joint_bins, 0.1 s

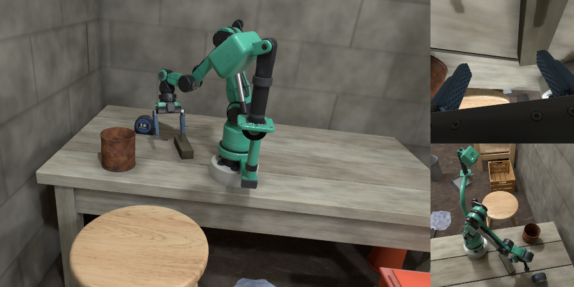R joints 36 22 140 12 111 31, 216 -112 74, -17 37 -91, -90 -43 0, 76. Camera 69 906 510, 0 -91 -41, -99 -4 10

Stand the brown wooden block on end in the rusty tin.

139 129 131 125 124 122 255
